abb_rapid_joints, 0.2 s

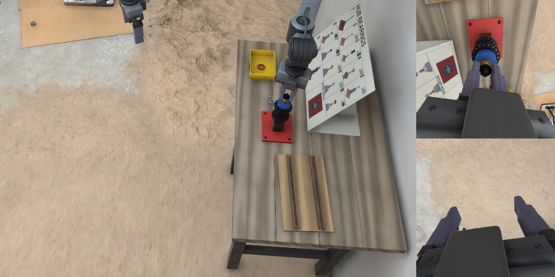R joints 41 -4 -9 47 -70 -87 -79, 578 -93 1096, 0 0 -100, 36 93 0, 94. L joints -5 -1 22 98 18 -93 -13, 361 406 1014, 0 0 -100, 45 -89 0, 21. Torso joints 736. Base. Camera 1227 814 2153, -41 -35 -84, -70 72 5
T_ROB_R: MoveAbsJ [41.4,-4.2,-9.4,47.5,-70.3,-86.7,-78.8], vmax, fine, tool0;
T_ROB_R: g_MoveTo 94.0;
T_ROB_L: MoveAbsJ [-5.2,-1.3,21.9,97.8,17.6,-92.7,-12.9], vmax, fine, tool0;
T_ROB_L: g_MoveTo 21.4;
Set_torso [736.0];
Set_base [0.0,0.0,0.0];

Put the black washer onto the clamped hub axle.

T_ROB_L: MoveAbsJ [-5.2,-1.4,21.9,97.5,17.6,-92.3,-12.9], vmax, fine, tool0;
T_ROB_L: g_MoveTo 0.2;
Set_base [0.2,-0.1,0.0];
